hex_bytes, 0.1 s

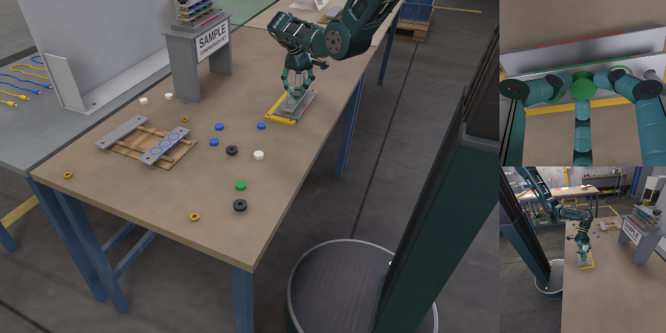R 151 586 1077, 0 100 0, -92 0 -40, 27, tips 0 -22 152, 19 11 153, -19 11 153. Base. Camera 1442, -1 65 76, 100 2 0

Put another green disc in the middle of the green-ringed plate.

800800800800800800C9C8007EC7FF800800800800800800800800800
